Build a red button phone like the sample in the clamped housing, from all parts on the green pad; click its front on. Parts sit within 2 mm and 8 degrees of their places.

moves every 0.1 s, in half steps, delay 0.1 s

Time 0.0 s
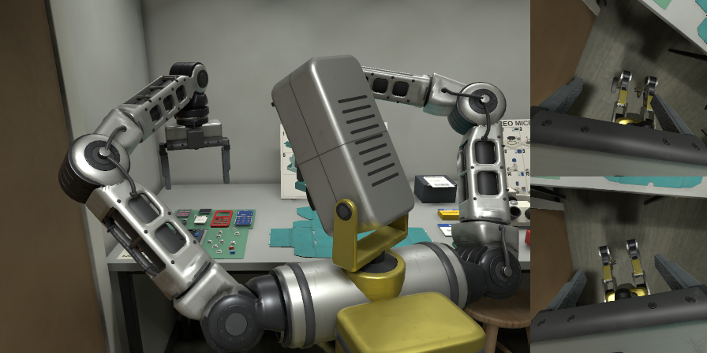C518 R533572467500600500597500526110e600534447 L464571456500600500597500526110e438543394

hold
R500498500 L500498500
R500490500e500490500 L500490500e500490500
R500480500e500480500 L500480500e500480500
R500472500e500470500 L500472500e500470500
R500464500e500464500 L500464500e500464500
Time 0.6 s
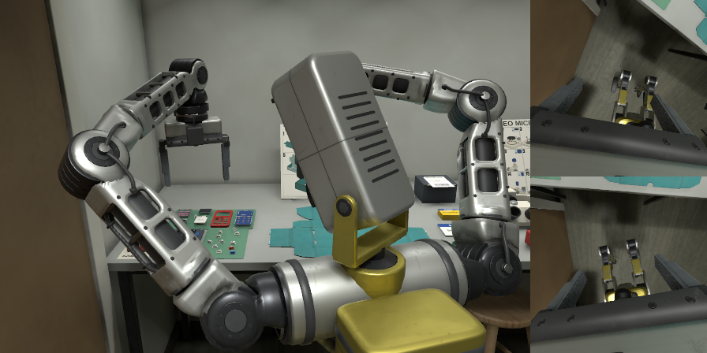C518 R533570467500600500597500526110e600532447 L464569456500600500597500526110e438540394

R500456500e498460500 L500456500e502458500
R500448500e496458499 L500448500e504456501
R500452500e498458500 L500452500e502458500
R500458500e500458500 L500458500e500458500
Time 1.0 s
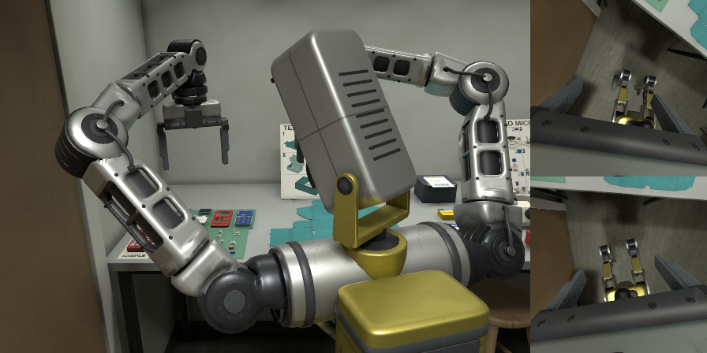C518 R533560467500600500597500526110e600523447 L464559456500600500597500526110e439532394

R500460500e500458500 L500460500e500458500
R500458500e500458500 L500458500e500458500
R500458500e500458500 L500458500e500458500
R500460500e500458500 L500460500e500460500
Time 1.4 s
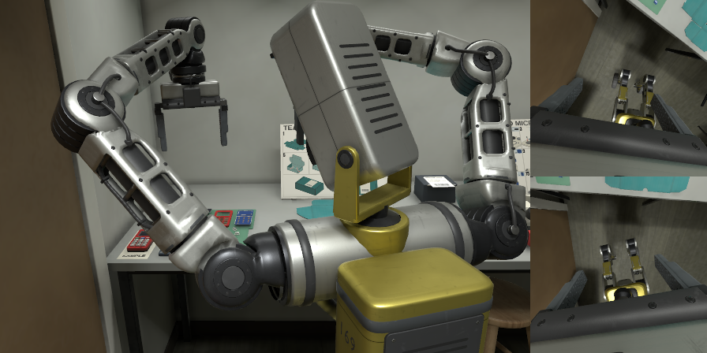C518 R533550467500600500597500526110e600512447 L464548456500600500597500526110e439520394

R500460500e500460500 L500460500e500460500
R500462500e500460500 L500462500e500460500
R500462500e500460500 L500462500e500460500
R500460500e500460500 L500460500e500460500
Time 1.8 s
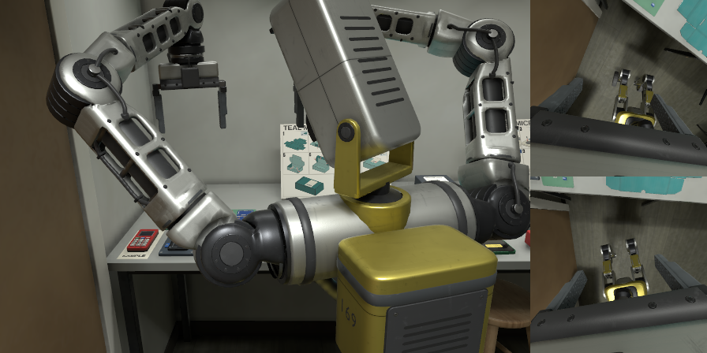C518 R533542467500600500597500526110e600505447 L464541456500600500597500526110e439513394

R500460500e500460500 L500460500e500460500
R500460500e500460500 L500460500e500460500
R500462500e500460500 L500462500e500460500
R500460500e500460500 L500460500e500460500
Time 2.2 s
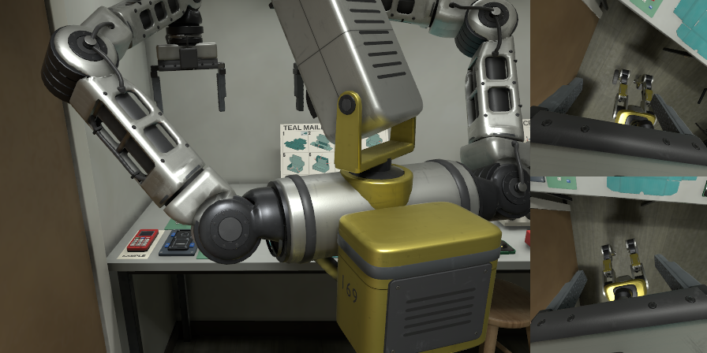C518 R533533467500600500597500526110e600496447 L464532456500600500597500526110e439505394

R500460500e500460500 L500460500e500460500
R500460500e500460500 L500460500e500460500
R500460500e500460500 L500460500e500460500
R500460500e500460500 L500460500e500460500
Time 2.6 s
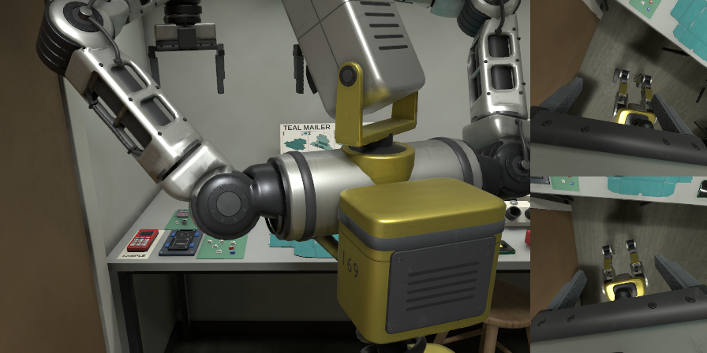C518 R533525467500600500597500526110e600487447 L464523456500600500597500526110e439496394

R500460500e500460500 L500460500e500460500
R500460500e500460500 L500460500e500460500
R500462500e502460502 L500462500e498460500
R500468500e503460503 L500468500e496462499
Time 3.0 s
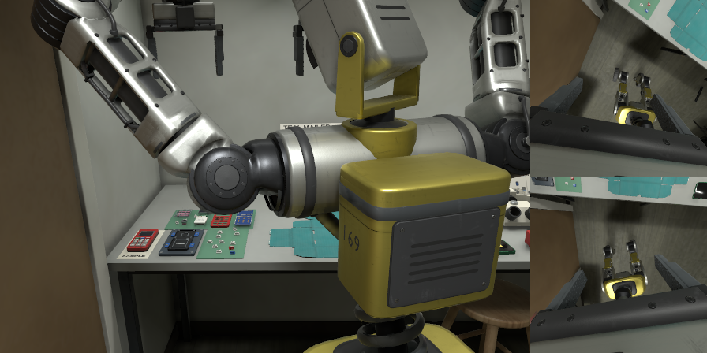C518 R533516467500600500597500526110e600479447 L464514456500600500597500526110e439487394

R500478500e504466501 L500478500e494468499
R500486500e502480500 L500486500e496482499
R500494500
hold
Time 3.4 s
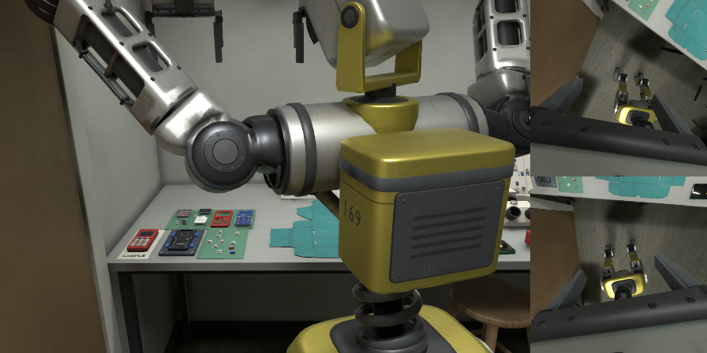C518 R533510467500600500597500526110e600472447 L464509456500600500597500526110e438480394

hold
hold
B501500499
B508500494
B519500486
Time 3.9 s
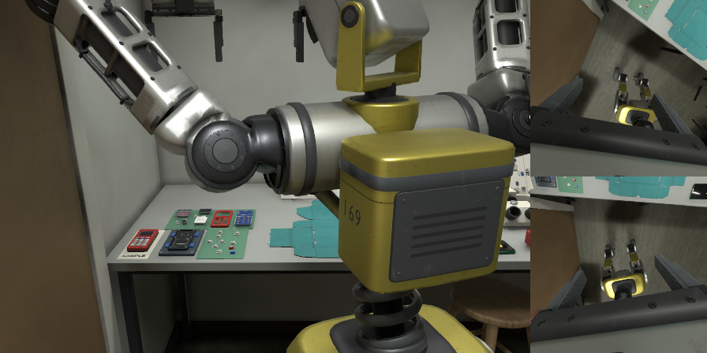C518 R533510467500600500597500526110e601472448 L464509456500600500597500526110e438480396

B530499477
B541499468
L501502504 B550498461
R502500502 B557498456
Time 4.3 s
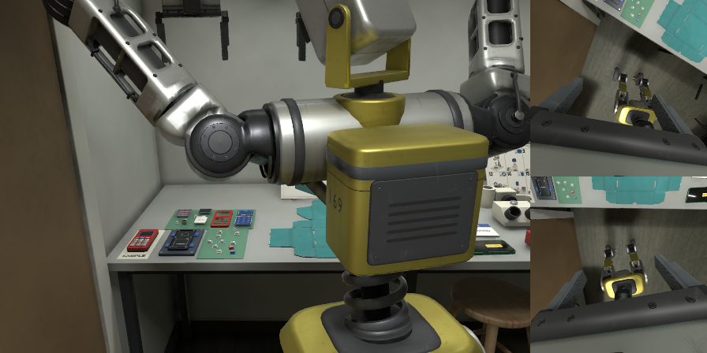C518 R536510479500600500598500519110e602472455 L466509472500600500598500520110e436480412

L501500504 B561497453
B564497450
B565497449
L502500500 B564497451
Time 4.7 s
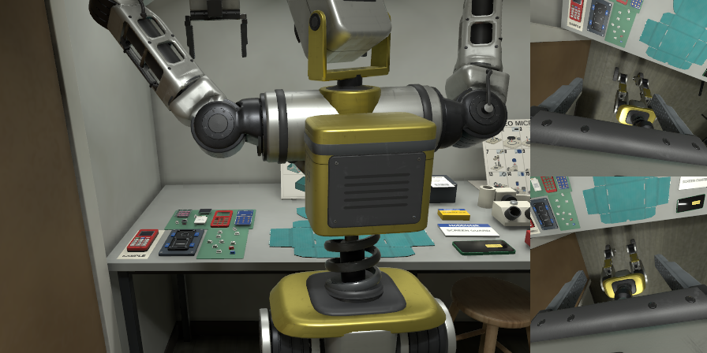C518 R545510506500600500600500505110e607472472 L475509509500600500600500505110e437480454

B560497454
B554498458
B547499463
B538499470
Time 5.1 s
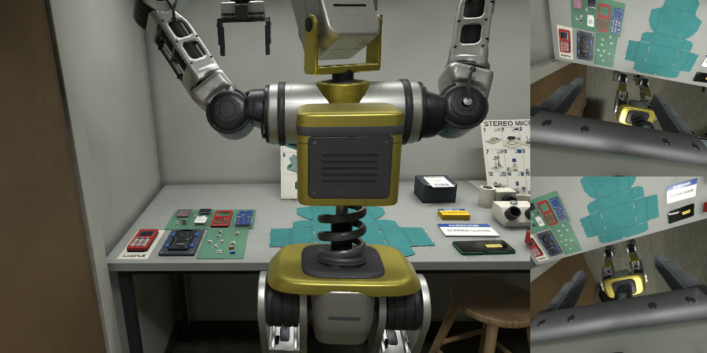C518 R557510531500600500600500491110e614472488 L489509544500600500600500491110e443480494

B528499478
L499498496 B516499487
R499498496 L497498493
R497498495
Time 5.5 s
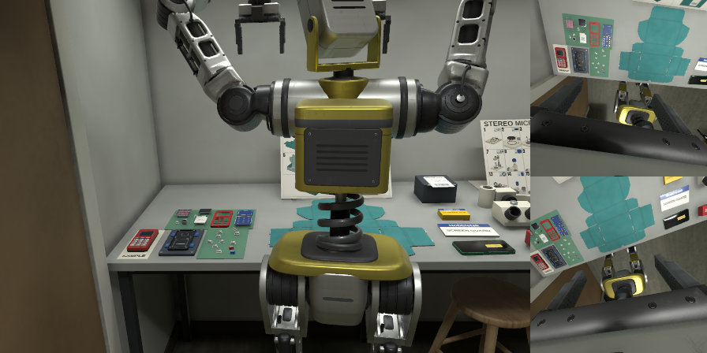C518 R565510542500600500599500484110e618472496 L498509560500600500599500484110e448480514

hold
L500500502
hold
hold
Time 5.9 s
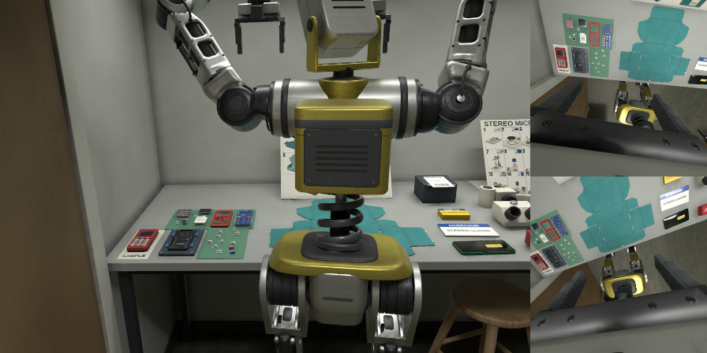C518 R565510541500600500599500484110e618472495 L497509559500600500599500484110e448480513

hold
hold
hold
hold
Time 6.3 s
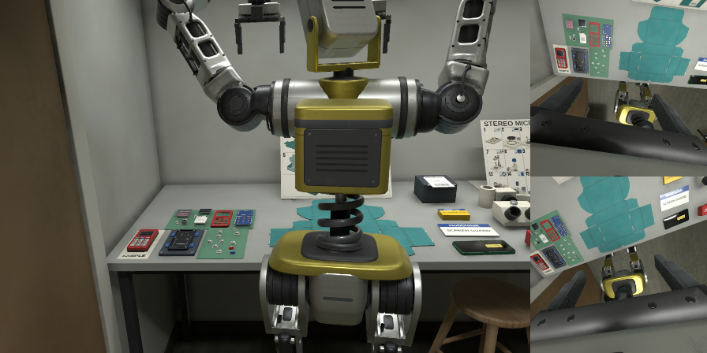C518 R565510541500600500599500484110e618472496 L497509559500600500599500484110e448480513

L494502501
L483506504
L470514508502500502500
L455520510503500505500
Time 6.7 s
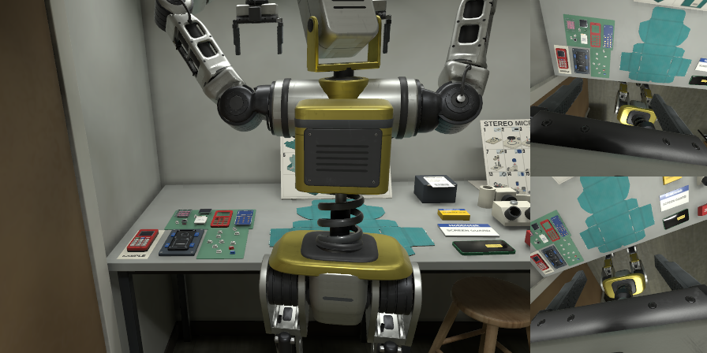C518 R565510542500600500599500484110e618472496 L494510560499600500599501484110e446482513

L442528512503502505500
L430536513503502505500e459526483
L419546513503504507500e455532480
L414556510501506506500e449542481
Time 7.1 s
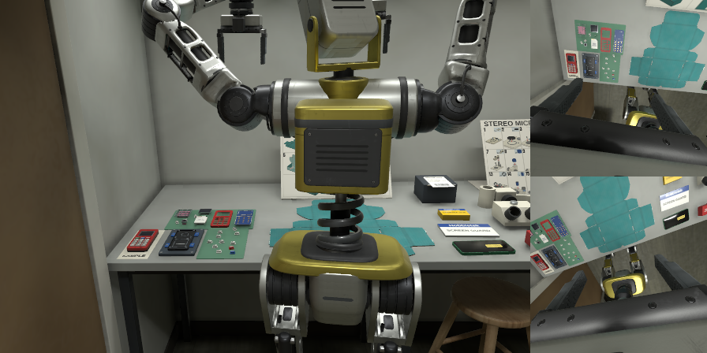C518 R565510542500600500599500484110e618472496 L481517563496600503598504483110e440486511

L411566505498508508500e447550480
L410578499498510508500e446558478
L413590495496514507500e446570476
L420600491496520507500e450578477
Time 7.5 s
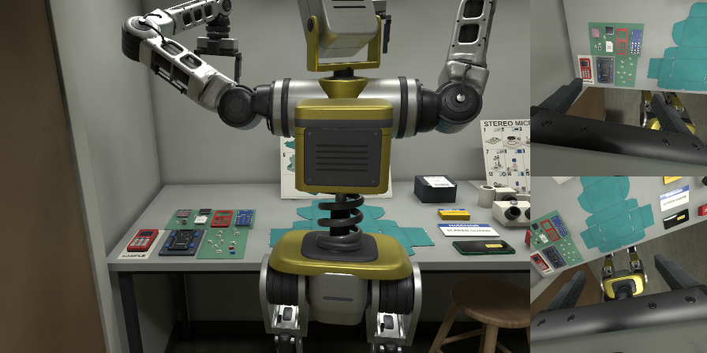C518 R565510542500600500599500484110e618471496 L461533563491600502597509476110e428497506

L434608485495524505500e454584476
L449612481493528503500e460590477
L468618479493532503500e467598481
L486618479496534501500e475604482
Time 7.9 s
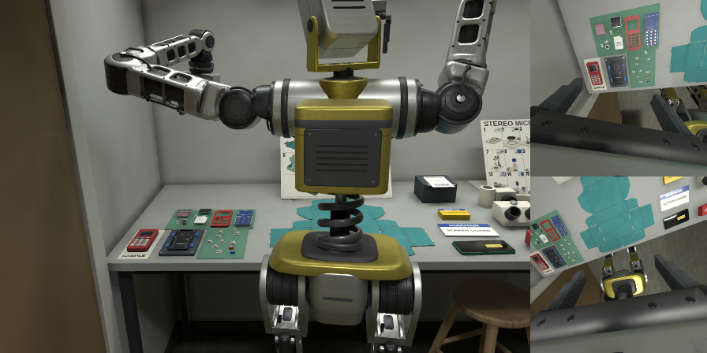C518 R565510541500600500599500484110e618472496 L448557560489599500590510457110e418516501

L498612483498526498500
L503604488501510496500e495608485
Re500502500 L505598495503490495500e505608489
L506592499503476495500e512602490
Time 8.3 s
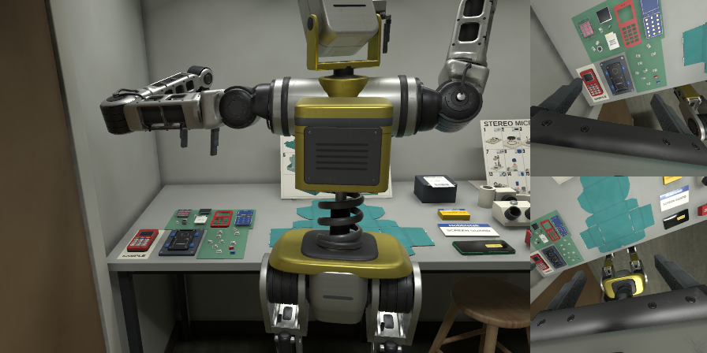C518 R565510541500600500599500484110e618471496 L448581556491600501583508445110e414539497

L506588499501468494500e517596487
L513580499503466495500e525592487
L521578496501468494500e531588488
L526572495501470496500e535580491
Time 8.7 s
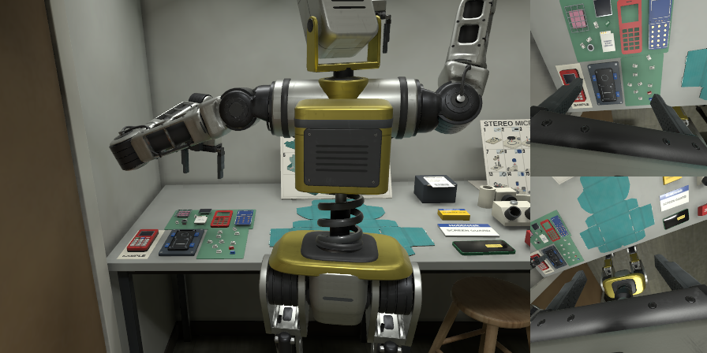C518 R565510541500600500599500484110e618472496 L451602556496600501595504469110e420566494

L528564496501474496500e537572492
L530556494499478496500e537562492
L532546495499480496500e536552494
L529538496500482498500e532544495
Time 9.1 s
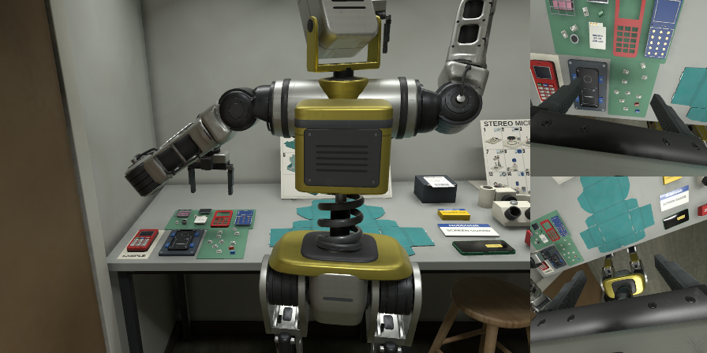C518 R565510541500600500599500484110e618472496 L457615555499600500599501486110e428579492

L525532497500486498500e528536494
L521524498500490498500e522526495
L515516497500492498500e515518497
L509510498e509512498
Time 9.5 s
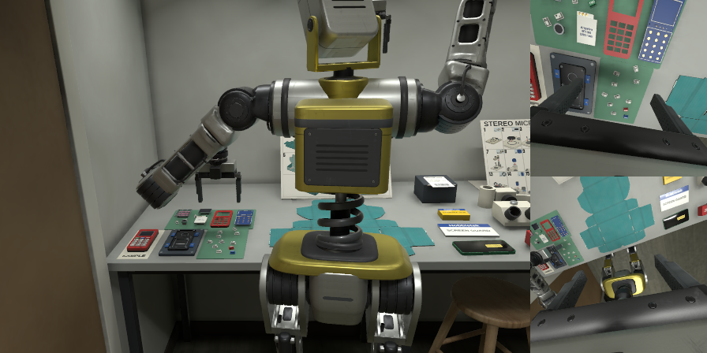C518 R565510541500600500599500484110e618471496 L462620555500600500600500494110e432585492

L504504499
hold
L500500500
hold
L498500500500500500460
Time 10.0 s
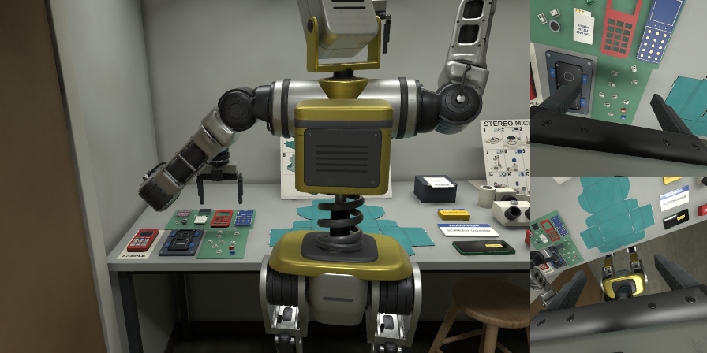C518 R565510541500600500599500484110e618472496 L462621554500600500600500496110e433586491

L487506505500500500460e489486502
L472514514500500500460e477472503
L451524526500498500460e466456507
L431532536500498500468e470460508
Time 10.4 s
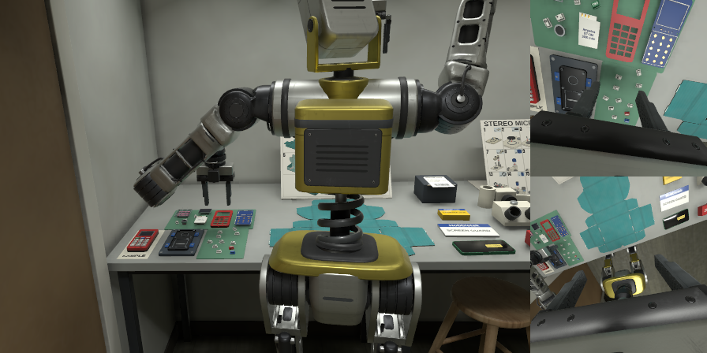C518 R565510541500600500599500484110e618472496 L458623557500600500600500496044e431583491

L422536540
L419538542500500500500
L419536542
L422536540
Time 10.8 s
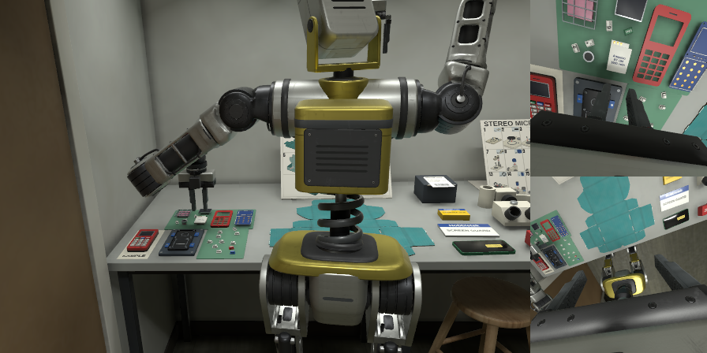C518 R565510541500600500599500484110e618472496 L441631565500600499600500497027e427578494

L437530533
L456522525
L474520515
L486520507
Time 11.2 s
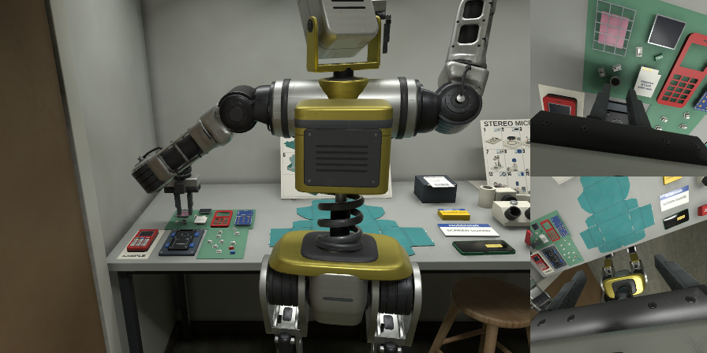C518 R565510542500600500599500484110e618472496 L429637572500600499600500497027e428577499

L495514503
L500504502500498500500
hold
hold
